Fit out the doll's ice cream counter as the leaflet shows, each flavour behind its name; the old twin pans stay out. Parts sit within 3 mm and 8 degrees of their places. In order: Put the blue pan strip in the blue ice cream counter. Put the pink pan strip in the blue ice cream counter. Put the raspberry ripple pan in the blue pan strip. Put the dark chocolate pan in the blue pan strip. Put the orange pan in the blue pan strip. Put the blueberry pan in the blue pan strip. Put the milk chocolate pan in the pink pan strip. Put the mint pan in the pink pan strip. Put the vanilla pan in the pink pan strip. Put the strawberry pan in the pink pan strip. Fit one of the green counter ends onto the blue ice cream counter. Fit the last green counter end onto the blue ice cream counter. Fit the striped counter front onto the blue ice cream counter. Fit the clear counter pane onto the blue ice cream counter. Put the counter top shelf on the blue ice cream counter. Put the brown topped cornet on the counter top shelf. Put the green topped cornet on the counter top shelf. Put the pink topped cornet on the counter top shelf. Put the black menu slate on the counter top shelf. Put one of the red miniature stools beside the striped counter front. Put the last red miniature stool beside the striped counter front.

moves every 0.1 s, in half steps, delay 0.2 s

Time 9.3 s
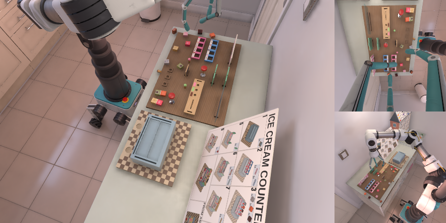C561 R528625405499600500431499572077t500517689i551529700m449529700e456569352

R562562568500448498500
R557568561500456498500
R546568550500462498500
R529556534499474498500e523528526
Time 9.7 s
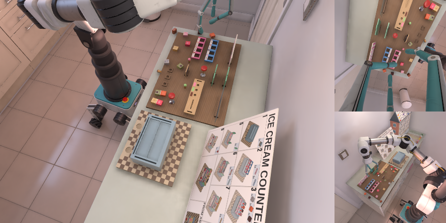C561 R539636417499600501411499546077t500517689i551529700m449529700e468575364

R514540520499484498500e512518511
R504522507e504510501
hold
hold
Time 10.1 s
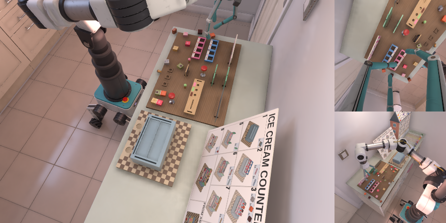C561 R545646423499600500405499532077t500517689i551529700m449529700e473580370

hold
hold
R497498503500500500500
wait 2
R501508506
R504520509
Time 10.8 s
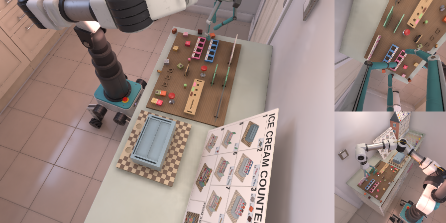C561 R545646422500600500405500531077t500517689i551529700m449529700e473581370

R511546515
R516568520
R522594528
R524608530
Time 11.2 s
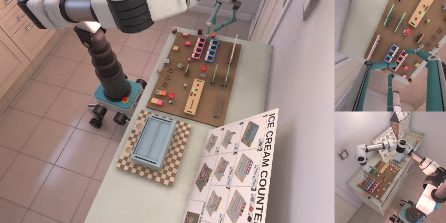C561 R546650423500600500405500531077t500517689i551529700m449529700e474582370

R522608528
R517596523
R511570515
R504546509
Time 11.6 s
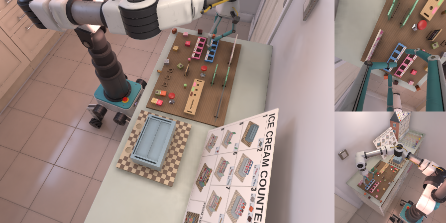C561 R550670428499600500405499531077t500517689i551529700m449529700e479594376

R501522504
hold
hold
hold
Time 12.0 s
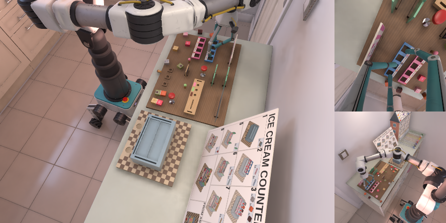C561 R551678429499600500405499531077t500517689i551529700m449529700e480598377

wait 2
R498506501
R500512502
R500516502
R500514502
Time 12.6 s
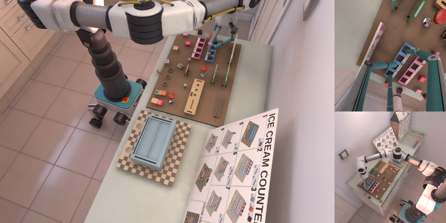C561 R551679429500600500405500531077t500517689i551529700m449529700e480598377

hold
hold
hold
R499498504i491496500m509496500
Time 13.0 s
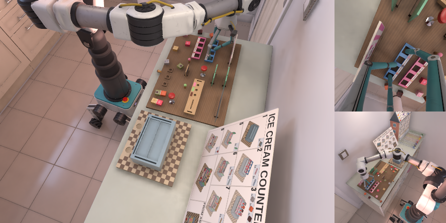C561 R551681429500600500405500531077t500517689i551529700m449529700e480599377

hold
Ri492496500m508496500
Ri492495500m508495500
hold
Ri492497499m508497499
